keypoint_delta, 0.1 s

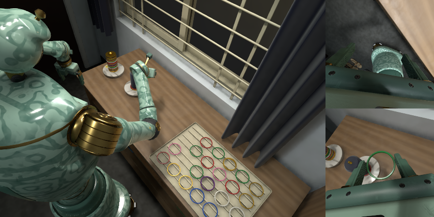R -45 775 878, 17 68 71, 97 -1 -23, 67. L -471 814 833, 0 100 1, 97 0 -26, 110. Base. Camera 980, 4 78 62, 100 -5 0

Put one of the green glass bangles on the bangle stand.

R469510522472500491467502519
